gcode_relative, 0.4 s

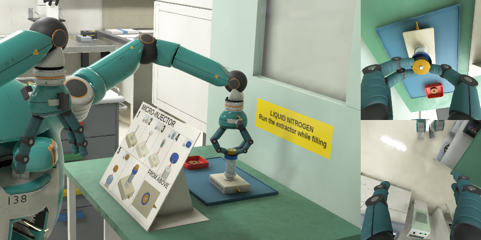R 353 -114 326, 0 0 -100, 0 100 0, 126, tips 0 -75 146, 12 74 147, -12 74 147. L 280 683 119, 0 0 -100, -69 -72 0, 21, tips 0 22 129, 12 -19 129, -12 -14 130. Base. Camera 1189 -831 696, -57 78 -26, 80 60 3

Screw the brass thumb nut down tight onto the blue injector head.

T2 G91 G1 X-0.3 Y-0.7 Z-0.4 A0.1 B0.1 C0.0 S27.1
T2 M100 (thumb) 0.0 11.3 3.4
T2 M100 (index) 0.0 -12.5 3.5
T2 M100 (middle) 0.0 -7.5 2.2
